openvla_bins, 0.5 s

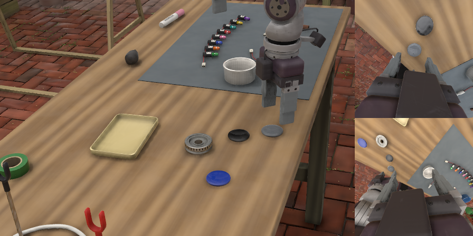R 62 -244 1089, 8 86 50, -39 -44 81, 94. L 203 -18 1073, 3 87 50, -31 -47 83, 66. Camera 592, -7 -86 -50

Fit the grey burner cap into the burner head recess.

128 128 128 128 128 128 255 128 143 137 128 128 128 166
